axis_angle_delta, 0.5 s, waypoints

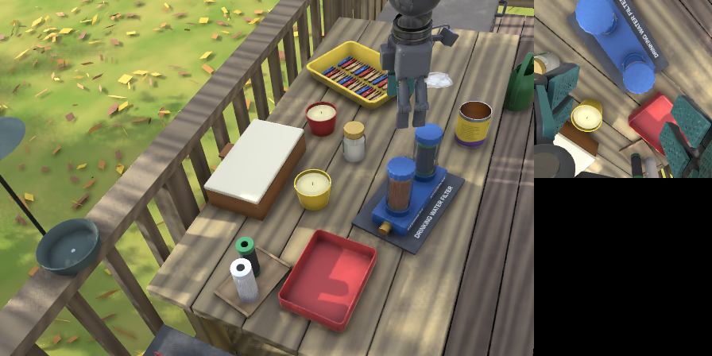R 627 -381 312, 0 0 -100, 15 99 0, 90. Base. Camera 908 304 889, 0 -70 -71, -98 14 -14

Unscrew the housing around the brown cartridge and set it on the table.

position: 0.2 0.9 -2.6; rotation: 0.00 0.00 -1.00 48.0; gripper: 9.0
base: 0.0 0.0 0.0
